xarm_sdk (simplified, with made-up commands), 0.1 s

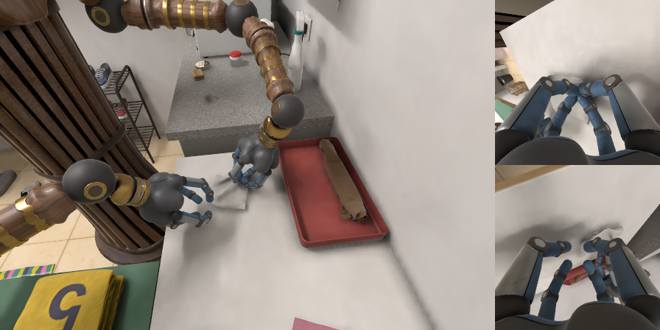R 571 -172 879, 40 45 -80, 43 67 60, 40, tips 0 -30 179, 29 0 179, 0 30 179, -29 0 179. L 628 -18 843, -44 -16 -88, 42 83 -36, 7, tips 0 16 172, 10 1 169, 0 -11 170, -11 0 170. Base. Camera 834 -444 1419, -26 62 -74, 94 33 -5
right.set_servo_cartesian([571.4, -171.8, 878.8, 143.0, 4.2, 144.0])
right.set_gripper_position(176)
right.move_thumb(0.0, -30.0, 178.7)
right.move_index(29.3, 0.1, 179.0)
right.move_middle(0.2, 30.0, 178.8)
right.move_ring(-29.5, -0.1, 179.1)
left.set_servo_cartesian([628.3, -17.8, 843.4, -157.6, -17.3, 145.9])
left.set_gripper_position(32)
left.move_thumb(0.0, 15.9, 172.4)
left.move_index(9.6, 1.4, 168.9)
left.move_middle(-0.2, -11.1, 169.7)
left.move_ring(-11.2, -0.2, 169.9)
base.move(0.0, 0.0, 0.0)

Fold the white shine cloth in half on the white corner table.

right.set_servo_cartesian([571.4, -171.9, 878.6, 143.0, 4.2, 144.0])
right.set_gripper_position(179)
right.move_thumb(0.0, -30.9, 179.3)
right.move_index(29.5, 0.1, 178.9)
right.move_middle(0.2, 30.1, 178.7)
right.move_ring(-29.3, -0.1, 179.1)
left.set_servo_cartesian([629.2, -15.7, 842.4, -157.6, -17.3, 145.9])
left.set_gripper_position(0)
left.move_thumb(0.0, 9.4, 169.3)
left.move_index(2.0, 0.4, 165.3)
left.move_middle(-0.2, -3.3, 165.6)
left.move_ring(-2.2, -0.2, 165.3)
